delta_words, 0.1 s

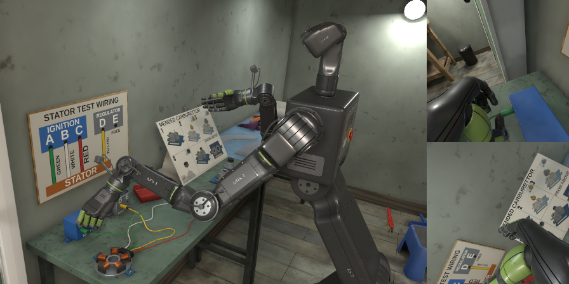R -1 323 1360, -95 7 -30, -26 36 90, 96, tips 15 -12 123, 21 106 124, 4 106 125, -13 107 122, -28 104 102. L -362 666 980, -32 94 15, 42 0 91, 11, tips 17 -29 106, 17 -65 108, 7 -44 73, -10 -41 64, -22 -40 58. Base. Camera 1511, 2 35 94, 100 -6 0

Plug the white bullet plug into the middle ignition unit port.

R right 0 tipaway 0 L right 31 up 19 away 18 cw 4 open 1t500500500i500500500m500500500r500500501l501500501 B500500500
